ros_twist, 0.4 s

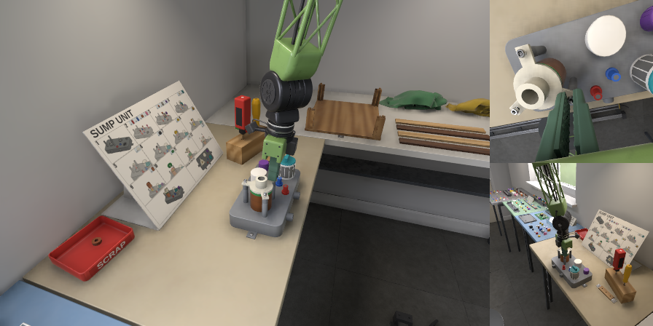R 744 -28 102, 6 6 -100, 36 -93 -4, 8. Camera 387 480 546, 56 -63 -53, -75 -66 -2

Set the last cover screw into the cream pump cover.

twist: {linear: {x: 0.000, y: 0.000, z: 0.000}, angular: {x: 0.00, y: 0.00, z: 0.00}}
gripper: {position: 0.019}
